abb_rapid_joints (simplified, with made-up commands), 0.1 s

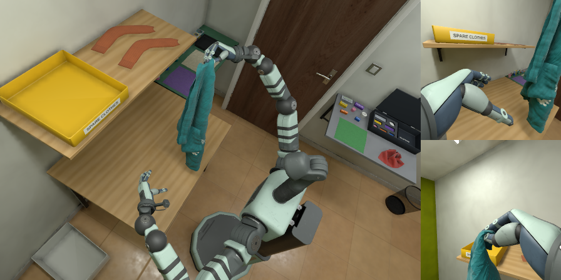R joints 140 29 79 49 16 -40 -6, 573 -90 845, 10 95 -29, 84 8 53, 0, tips 12 33 105, 18 41 105, 4 41 105, -10 39 102. L joints 134 82 69 105 37 -33 -29, 492 263 483, 0 -83 -55, -98 10 -16, 81, tips 12 10 103, 18 -89 104, 3 -90 105, -11 -90 102. Torso joints 824. Base. Camera 252 547 1429, 17 -53 -83, -80 -57 20
T_ROB_R: MoveAbsJ [139.6,29.2,79.2,48.6,16.1,-40.4,-6.0], v10, fine, tool0;
T_ROB_R: g_MoveTo 0.0;
T_ROB_R: Set_thumb [11.7,32.7,104.8];
T_ROB_R: Set_index [18.3,41.0,105.2];
T_ROB_R: Set_middle [4.0,41.3,105.3];
T_ROB_R: Set_ring [-10.2,38.6,102.5];
T_ROB_L: MoveAbsJ [134.0,81.7,68.5,104.5,37.3,-32.7,-29.0], v10, fine, tool0;
T_ROB_L: g_MoveTo 80.6;
T_ROB_L: Set_thumb [12.2,10.1,103.4];
T_ROB_L: Set_index [17.6,-89.0,104.2];
T_ROB_L: Set_middle [3.1,-89.9,105.2];
T_ROB_L: Set_ring [-10.9,-89.7,102.1];
Set_torso [824.5];
Set_base [0.0,0.0,0.0];

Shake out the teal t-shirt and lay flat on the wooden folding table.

T_ROB_R: MoveAbsJ [139.7,29.2,79.3,48.7,16.1,-40.4,-5.9], v10, fine, tool0;
T_ROB_R: Set_thumb [18.1,68.9,83.7];
T_ROB_R: Set_index [14.7,19.6,93.0];
T_ROB_R: Set_middle [4.3,30.6,98.7];
T_ROB_R: Set_ring [-10.2,38.5,102.5];
T_ROB_L: MoveAbsJ [134.0,81.8,68.5,104.6,37.3,-32.7,-29.0], v10, fine, tool0;
T_ROB_L: Set_thumb [12.3,10.2,103.6];
T_ROB_L: Set_index [17.5,-88.5,104.2];
T_ROB_L: Set_middle [3.1,-90.1,105.2];
T_ROB_L: Set_ring [-10.8,-89.6,102.2];
